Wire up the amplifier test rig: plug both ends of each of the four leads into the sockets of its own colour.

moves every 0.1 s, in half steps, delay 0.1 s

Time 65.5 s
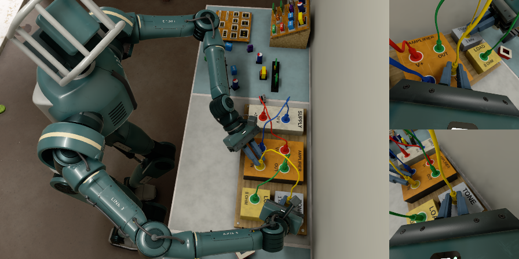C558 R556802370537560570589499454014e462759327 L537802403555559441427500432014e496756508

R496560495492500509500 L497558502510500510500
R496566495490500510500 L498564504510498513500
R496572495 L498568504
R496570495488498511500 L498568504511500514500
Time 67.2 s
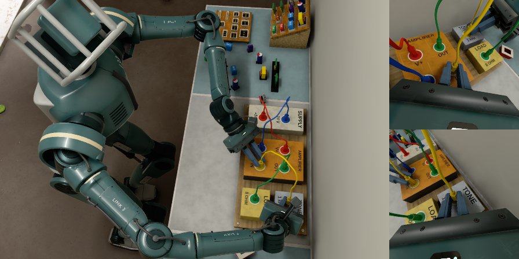C558 R556803370537560571589500454025e462759327 L537803402555560441427500432028e496756508

R492490486 L488492511
R484472469e486480478 L475472524
R478452454e476468468 L461452535
R476436448 L455436540
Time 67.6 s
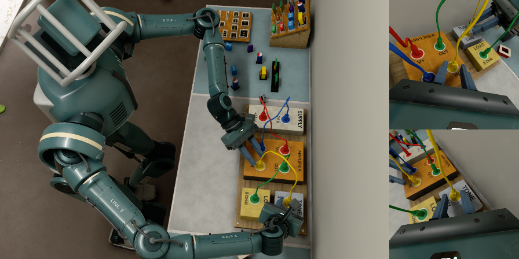C558 R554799366537560571589500454030e459755323 L533799406555560441427500432030e495753513

R478430451 L457430536
R483434461 L470436530e491458534
R487448472 L484448525e493460523
R489466483 L493466518
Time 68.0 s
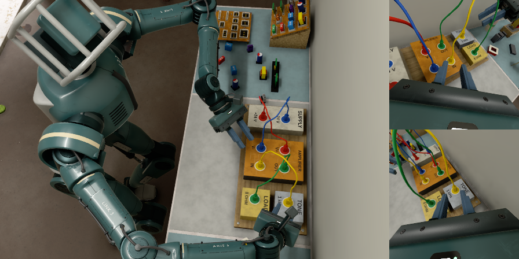C558 R549785356537560571589500454030e454748318 L526785413555560441427500432030e493745521

R493484490 L497486512
L499494506
hold
hold
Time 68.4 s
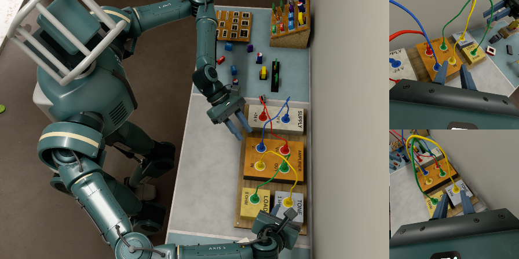C558 R548781354537560571589500454030e453748317 L525781416555560441427500432030e492743523

hold
hold
hold
hold
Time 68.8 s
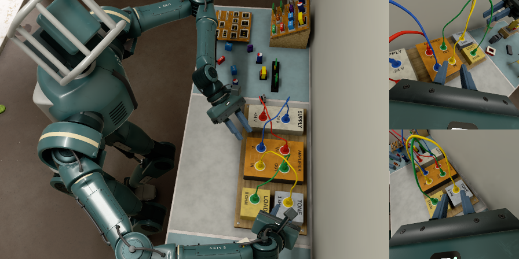C558 R548781355537560571589500454030e453748317 L525781416555560441427500432030e492743523

hold
hold
hold
hold
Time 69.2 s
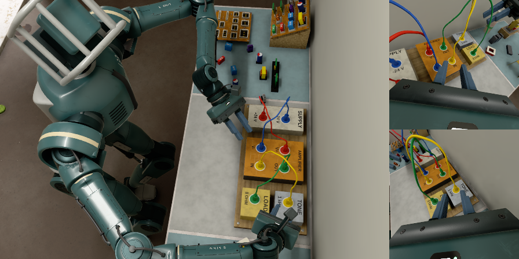C558 R548781355537560571589500454030e453748317 L525781416555560441427500432030e492743523

done
